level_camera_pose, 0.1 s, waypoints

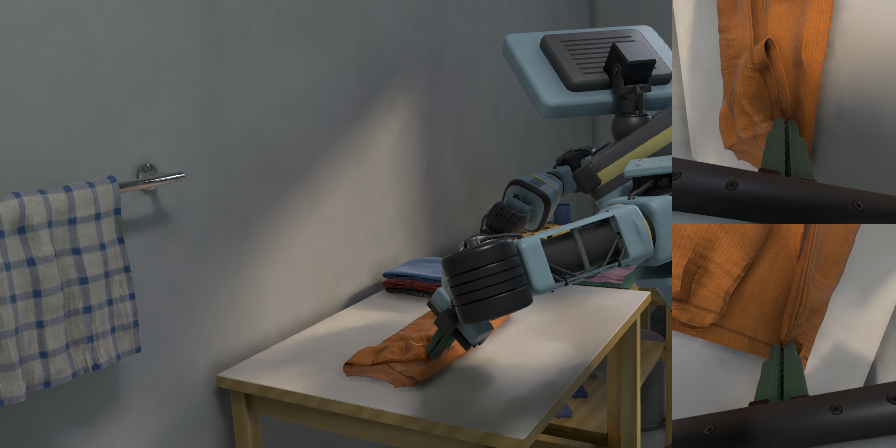R 239 502 1661, -57 82 -10, -81 -57 -15, 2. L 146 492 1334, -42 77 47, 52 63 -57, 2. Base. Camera 1280, -1 18 98, 100 7 0
R560625665443582490419443485002 L537623583458577547552563443002 B500500500

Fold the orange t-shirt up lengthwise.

R561626666444582490419443486003 L538623583458578547553563443004
